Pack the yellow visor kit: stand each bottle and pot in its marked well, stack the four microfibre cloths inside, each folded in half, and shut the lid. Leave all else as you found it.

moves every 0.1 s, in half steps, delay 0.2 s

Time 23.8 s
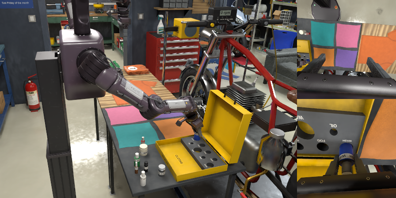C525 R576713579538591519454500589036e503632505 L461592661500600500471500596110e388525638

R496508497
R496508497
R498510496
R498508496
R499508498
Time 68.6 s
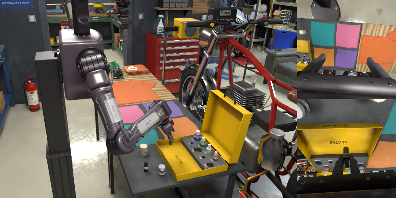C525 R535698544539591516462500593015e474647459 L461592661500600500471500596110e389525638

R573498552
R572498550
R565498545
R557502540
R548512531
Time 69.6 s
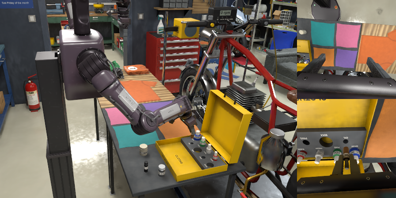C525 R566704567539591516462500593015e495642488 L461592661500600500471500596110e389526638

R499510498
hold
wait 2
R498500496
R498504496
R498508496
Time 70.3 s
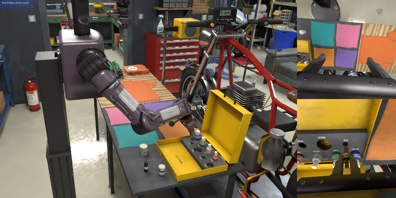C525 R567708567539591516462500593015e495641488 L461592661500600500471500596110e389526638

R498510496
R498510496
R498508496
R496508497
R496510497e506494503
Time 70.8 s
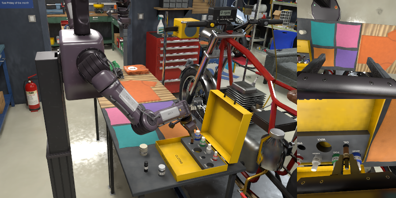C525 R567710567539591516462500593015e495641488 L461592661500600500471500596110e389526638

R499510498
R501508497
R497510499
R498510496
R498510496
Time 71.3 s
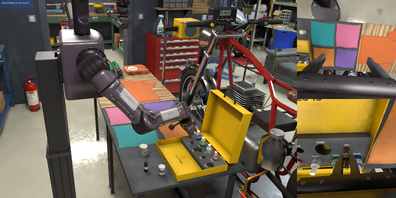C525 R567713567539591516462500593015e496641489 L461592661500600500471500596110e389525638

R498508496
R499508498
R499510498
R499510498
R498508496
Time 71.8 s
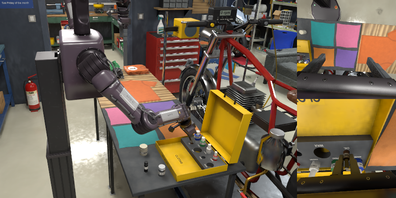C525 R567717567539591516462500593015e496641489 L461592661500600500471500596110e389525638

R498506496
hold
hold
R499500498500500500510
R499500498500500500508
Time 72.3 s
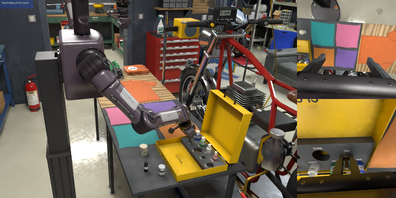C525 R567719567539590516462500593015e496641490 L461592661500600500471500596110e389525638

hold
hold
hold
hold
hold
hold
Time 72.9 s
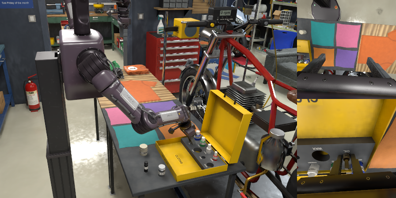C525 R567719567539591516462500593023e496641490 L461592661500600500471500596110e389525638

hold
R498488496
R498476496
R498464496
R496452497
R492438498
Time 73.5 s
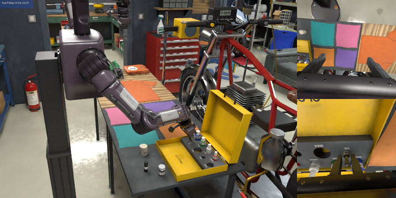C525 R567716567539591516462500593023e496641489 L461592661500600500471500596110e389525638

R482434496500500500505
R456452489
R429476481500498500510e473518467
R415492477500496500500
R412500479500496500505
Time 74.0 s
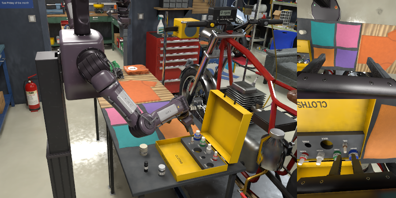C525 R562702566539590516462500593025e493643485 L461592661500600500471500596110e389525638

R412502479
R412502479498496501505
R413504481
R415504480501496502505e471502459
R414502478
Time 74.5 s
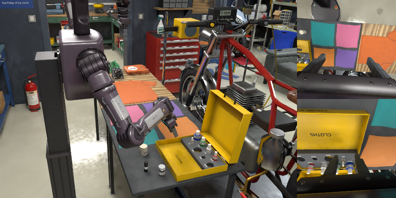C525 R536701560539590517459500591043e482648473 L461592661500600500471500596110e389525638

R414502478500498500505
R413502481500496500500
R415502480500496500506
R419506480500496500500
R425514483
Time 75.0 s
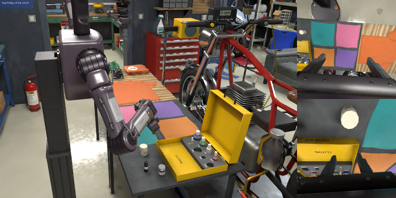C525 R514702555538590519456500590053e475647460 L461592661500600500471500596110e389525638

R443532487e544466486
R466546491e550468501
R485550492e539478509
R493548495e526488511
R496540497e515496512
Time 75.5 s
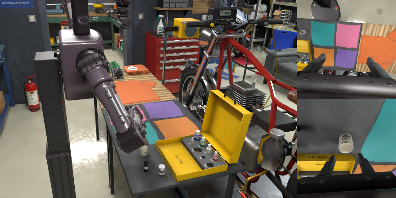C525 R497710551538590519455500589059e483638454 L461592661500600500471500596110e389525638

R497530499e510500510
R496522497e506502508
R499516498e504502507
hold
hold
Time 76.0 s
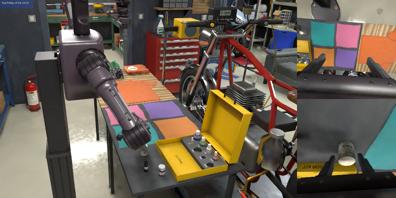C525 R497719551538590519455500589059e488637457 L461592661500600500471500596110e389526638

hold
hold
R498500496500500500492
hold
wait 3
R497500499500500500492
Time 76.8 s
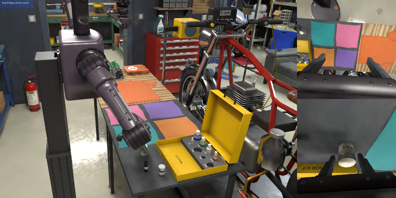C525 R497720551538591519455500589057e489637457 L461592661500600500471500596110e389526638

hold
R499498498500500500492
R499498498
R498498496500500500492
hold
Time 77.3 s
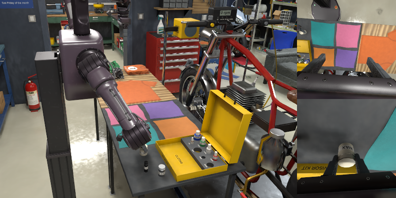C525 R497720551538591519455500589042e488637457 L461592661500600500471500596110e389526638

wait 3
R499490498
R500476500
R500462500
R499448498
R504434500
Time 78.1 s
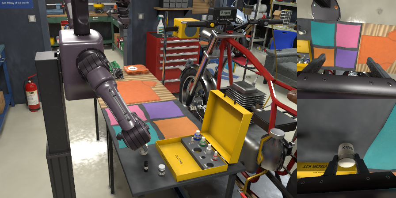C525 R497717551538591519455500589042e488637456 L461592661500600500471500596110e389526638

R518430500
R546446498e443536508
R573468497499502498500e460534523
R588486496499504498500e478528532
R591496497500504500500e499520532
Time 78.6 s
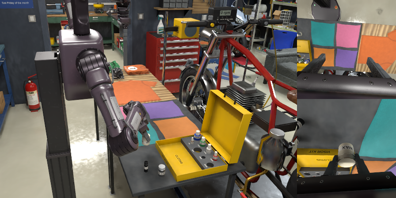C525 R502701551537591520454500589042e476643454 L461592661500600500471500596110e389525638

R592498499502504499500
R589498498502504499500
R588498496500504500500
R589496498
R588496499500502500500
